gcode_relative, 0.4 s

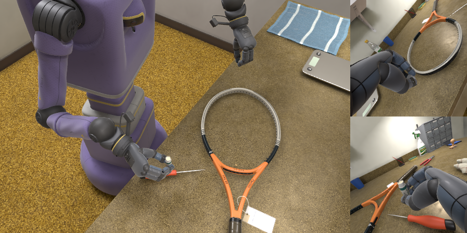R 471 -492 86, 83 36 -43, 43 -90 7, 8, tips 17 29 105, 26 52 106, 7 52 106. L 589 -30 104, 6 -8 -99, -73 67 -10, 4, tips 19 -29 105, 26 -48 106, 7 -48 106. Camera 606 -848 777, -19 59 -78, 95 30 0

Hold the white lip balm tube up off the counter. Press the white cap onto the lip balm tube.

T1 G91 G1 X14.0 Y92.8 Z1.7 A-0.5 B0.5 C14.6 S0.0
T2 G91 G1 X-18.4 Y-35.9 Z34.8 A-2.6 B-2.7 C-3.9 S0.0
